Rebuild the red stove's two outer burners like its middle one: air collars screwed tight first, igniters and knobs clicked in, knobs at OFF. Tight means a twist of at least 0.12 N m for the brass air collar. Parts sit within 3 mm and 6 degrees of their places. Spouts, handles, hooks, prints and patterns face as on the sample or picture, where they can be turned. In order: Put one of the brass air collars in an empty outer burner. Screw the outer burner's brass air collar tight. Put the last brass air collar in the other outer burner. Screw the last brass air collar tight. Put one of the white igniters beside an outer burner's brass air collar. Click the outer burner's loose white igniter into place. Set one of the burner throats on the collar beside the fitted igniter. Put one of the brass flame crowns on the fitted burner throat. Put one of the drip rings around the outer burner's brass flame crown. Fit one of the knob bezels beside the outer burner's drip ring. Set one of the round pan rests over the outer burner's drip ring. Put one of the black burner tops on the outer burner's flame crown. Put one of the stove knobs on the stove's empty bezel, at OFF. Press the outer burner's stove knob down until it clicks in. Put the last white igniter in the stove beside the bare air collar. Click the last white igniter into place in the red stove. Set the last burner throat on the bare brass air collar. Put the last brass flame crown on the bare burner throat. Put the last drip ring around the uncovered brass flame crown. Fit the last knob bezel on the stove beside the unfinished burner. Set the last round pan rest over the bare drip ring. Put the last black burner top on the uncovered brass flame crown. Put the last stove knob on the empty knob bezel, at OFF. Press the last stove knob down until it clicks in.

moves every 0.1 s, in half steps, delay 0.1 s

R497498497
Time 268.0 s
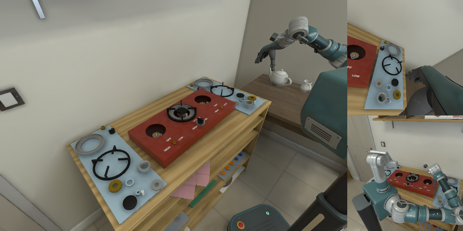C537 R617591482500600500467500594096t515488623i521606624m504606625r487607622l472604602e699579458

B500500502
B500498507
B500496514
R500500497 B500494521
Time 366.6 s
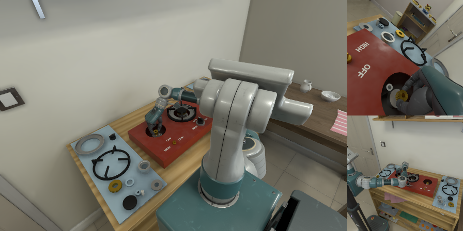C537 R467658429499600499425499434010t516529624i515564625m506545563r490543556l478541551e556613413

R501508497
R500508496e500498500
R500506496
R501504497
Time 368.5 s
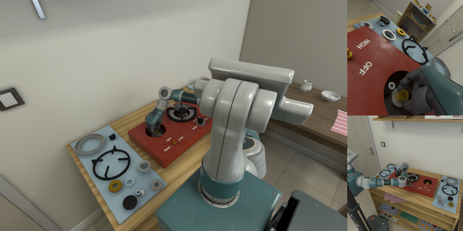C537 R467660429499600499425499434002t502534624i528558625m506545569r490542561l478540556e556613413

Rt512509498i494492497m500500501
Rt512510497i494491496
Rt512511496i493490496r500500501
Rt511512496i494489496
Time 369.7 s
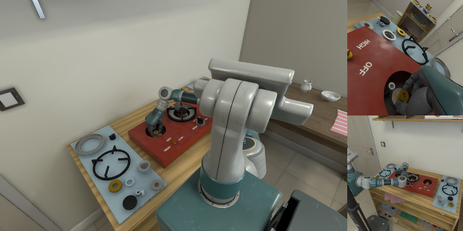C537 R467660429499600499425499434016t517525624i516568626m507545570r490542562l478540556e556613413

Rt486507500i513493500
Rt494509499i505492499
Rt504511499i498490498
Rt509513498i493487496
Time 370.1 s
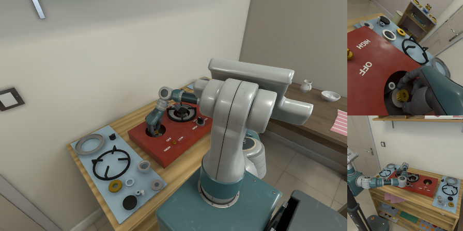C537 R467660429499600499425499434007t500531624i531561626m506545570r490542562l478540556e556613413

Rt511509499i494490497
Rt511508499
Rt511508499i495492497
Rt511509498i494491496
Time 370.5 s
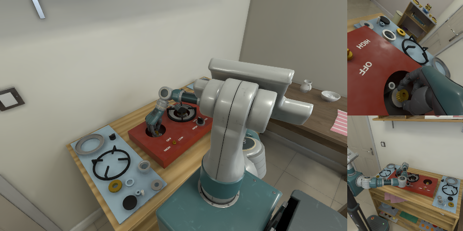C537 R467660429499600499425499434003t503533624i528558625m506545570r490542562l478540556e556613413

Rt512510497i494491496
Rt512511496i493491496
Rt512512496i494490496
Rt511513496i495489496
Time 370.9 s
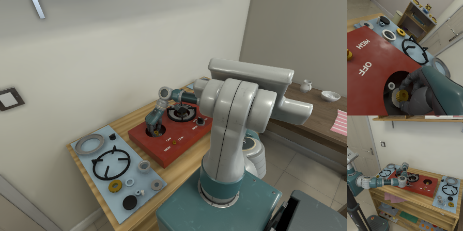C537 R467660429499600499425499434008t509530625i523562626m506545570r490542562l478540556e556613413

hold
Rt504501500i498500500
Rt502498499i498503500
Rt502496499i499504500
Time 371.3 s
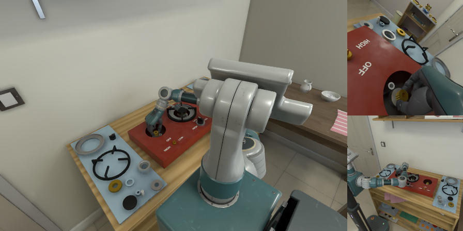C537 R467660429499600499425499434011t516528625i516564626m507545570r490542562l478540556e556613413

Rt499497499i501503499
Rt492499500i507501500
Rt486503500i513497500
Rt484507500i514494500
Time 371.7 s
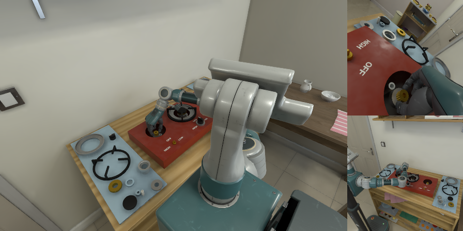C537 R467660429499600499425499434016t515525624i517568625m507545570r490542562l478540556e556613413

Rt490508500i509492499
Rt500510500i501491499
Rt508512499i495488497
Rt510513498i493488496
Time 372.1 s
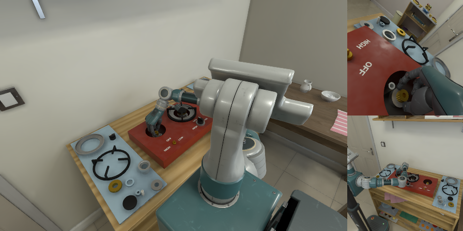C537 R467660429499600499425499434004t500533624i531559625m506545570r490542562l478540556e556613413

Rt511508499i494492497
Rt511508499
Rt512508498i495492497
Rt512509497i494491496
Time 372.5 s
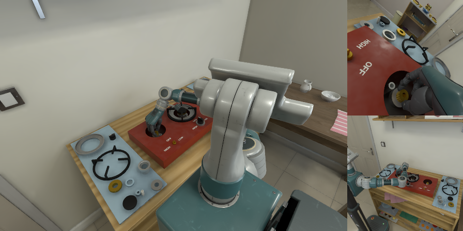C537 R467660429499600499425499434004t504533625i527559625m506545570r490542562l478540556e556613413

Rt512510496i493491496
Rt512512496
Rt511513496i495489496
Rt509514496i497488496
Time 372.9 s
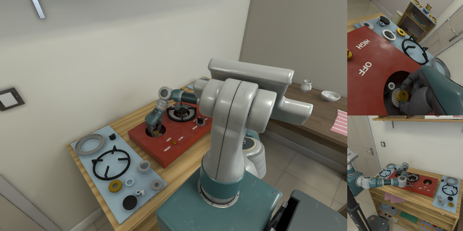C537 R467660429499600499425499434009t511529624i520562625m506545570r490542562l478540556e556613413

Rt508514496
Rt503499500i498502500
Rt502496499i499505500
Rt500496500
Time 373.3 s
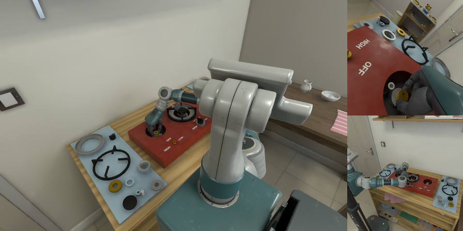C537 R467660429499600499425498434011t517528625i516564625m507545570r490542562l478540556e556613413

Rt494498500i504502500
Rt488501500i511499500
Rt484506500i515495500
Rt488508500i512493500
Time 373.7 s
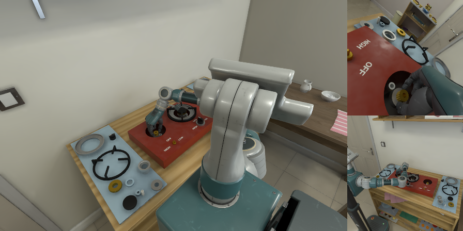C537 R467660429499600499425499434016t512525624i520568626m507545570r490542562l478540556e556613413

Rt496509500i504491499
Rt505511499i497489498
Rt509513498i493487496
Rt511509499i494491497
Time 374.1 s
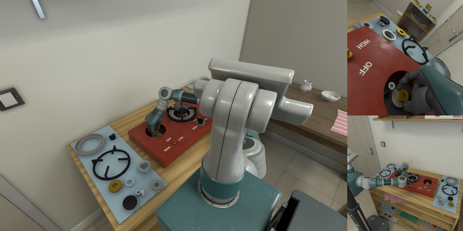C537 R467660429499600499425499434003t501533625i530558625m506545570r490542562l478540556e556613413

Rt511508499
Rt511508498i494492496
R500500496t511509497i494492496
Rt512510497i494491496
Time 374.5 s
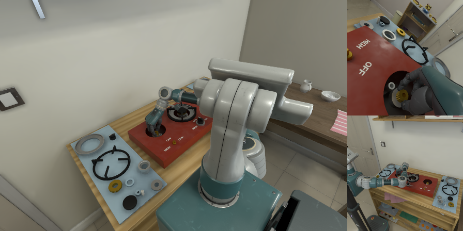C537 R467660429499600499425499434005t504532625i527559625m506545570r490542562l478540556e556613413

Rt512511496i494491496
Rt511513496i494490496
Rt510514496i495489496
Rt509514496
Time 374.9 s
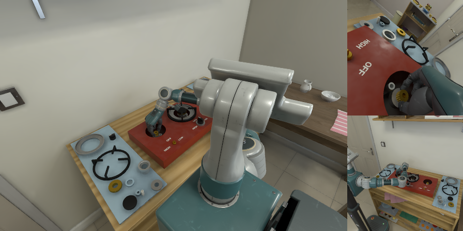C537 R467660429499600499425499434010t512529624i519562625m506545570r490542562l478540556e556613413

Rt503501499i498501500
Rt502498499i499504500
Rt501496499i499505500
Rt497497500i502503500
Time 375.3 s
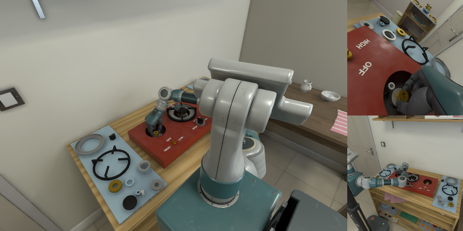C537 R467660429499600499425499434013t516527624i515565625m507545570r490542562l478540556e556613413

Rt491500500i509500500
Rt485504500i514496500
Rt485507500i514493500
Rt492508500i507492500
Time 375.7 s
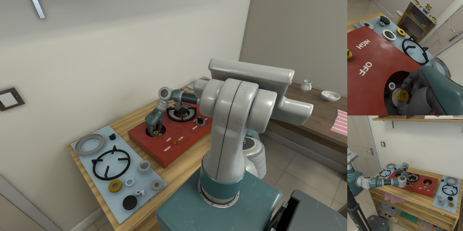C537 R467660429499600499425499434015t508526624i523567625m506545570r490542562l478540556e556613413

Rt501511500i499490499
Rt509513499i494488497
Rt510513498i493488496
Rt511508499i495492497
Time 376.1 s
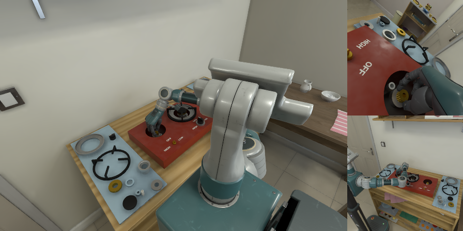C537 R467660429499600499425499434002t501534624i529557625m506545570r490542562l478540556e556613413

Rt512508499i495492497
Rt512508498i494492496
Rt512510497i494492496
Rt512511496i493491496
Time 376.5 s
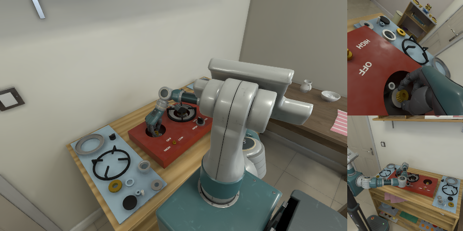C537 R467660429499600499425499434005t505532625i526559625m506545570r490542562l478540556e556613413

Rt512512496i494490496
R501498497t511513496i495489496
Rt510514496
hold
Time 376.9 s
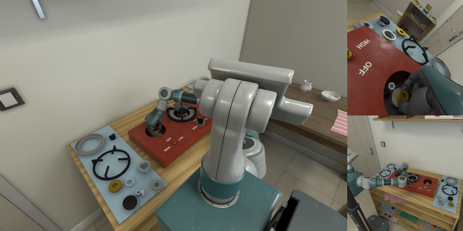C537 R467661429499600499425499434010t513528625i517563625m506545570r490542562l478540556e556613413

Rt502499499i499502500
Rt501496499i499505500
Rt499496500i500504500
Rt494498500i506502500
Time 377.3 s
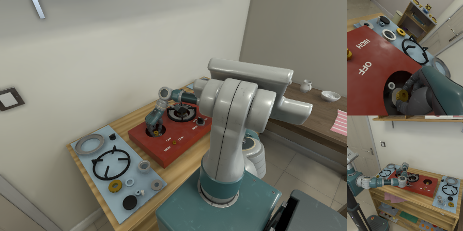C537 R467661429499600499425499434013t517527624i515566625m507545570r490542562l478540556e556613413

Rt487502500i512498500
Rt484507500i515494500
Rt488508500i510493500
Rt498510500i503491499
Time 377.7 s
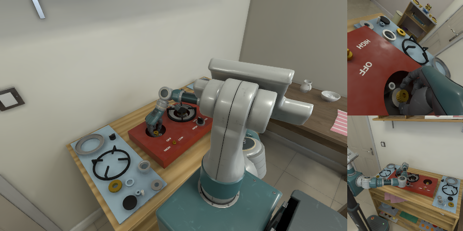C537 R467660429499600499425499434013t505527624i527565626m506545570r490542562l478540556e556613413

Rt506512499i495489497
Rt510513498i493487496
Rt511508499i494491497
Rt511508499i495492497
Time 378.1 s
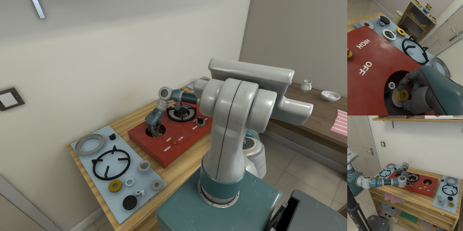C537 R467660429499600499425499434001t502535624i528558625m506545570r490542562l478540556e556613413

Rt512508498i495492496
Rt512509497i494492496
Rt512510496i494491496
Rt512511496i494490496
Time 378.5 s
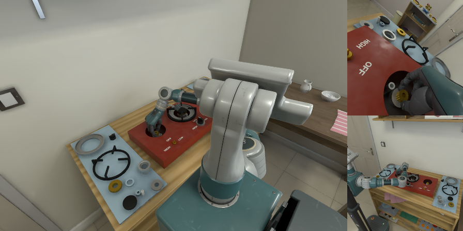C537 R467660429499600499425499434006t506531625i525560625m506545570r490542562l478540556e556613413

Rt511513496i494489496
Rt510514496
Rt509515496
Rt504500499i499501500
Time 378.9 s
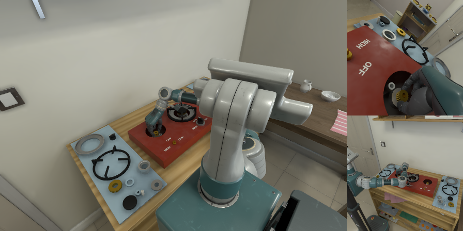C537 R467661429499600499425499434010t514528625i516563625m506545570r490542562l478540556e556613413

Rt502497499i499504500
Rt501496499i499504500
Rt496498500i503503500
Rt489501500i510500500
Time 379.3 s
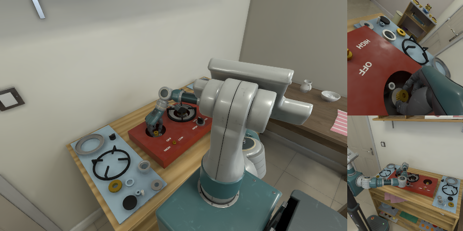C537 R467660429499600499425499434015t517526624i515567625m507545570r490542562l478540556e556613413

Rt484505500i514496500
Rt486507500i513493500
Rt494508500i506492499
Rt503511500i498489498
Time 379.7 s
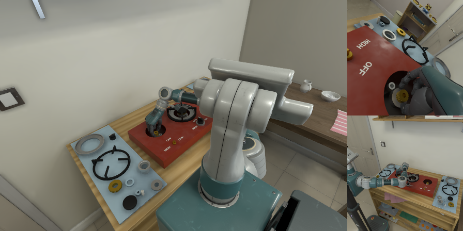C537 R467660429499600499425499434011t502529624i529564626m506545570r490542562l478540556e556613413

Rt509513499i493487497
Rt512509499
Ri495492497
Rt511508498i495492496
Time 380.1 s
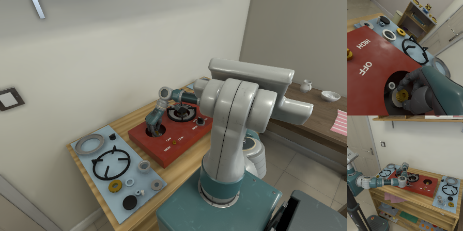C537 R467660429499600499425499434002t502534624i528558625m506545570r490542562l478540556e556613413

Rt511509498i494492496
Rt512510497i494492496
Rt512511496i494491496
Rt512512496i494490496
